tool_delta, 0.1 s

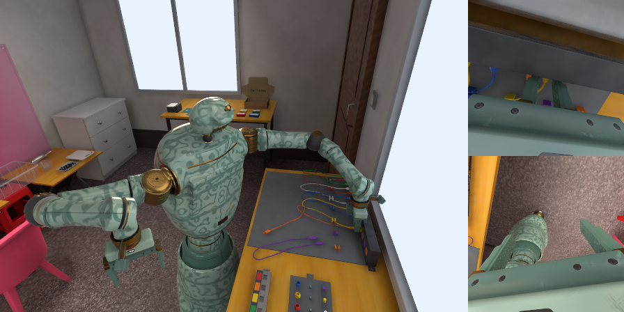R -287 601 460, 0 100 1, -91 1 -42, 110. L 482 815 811, 9 100 -1, -24 1 -97, 23. Base. Camera 860, -2 48 88, 100 5 0

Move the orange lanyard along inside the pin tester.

R500500500 L492497483500500501500 B500500500
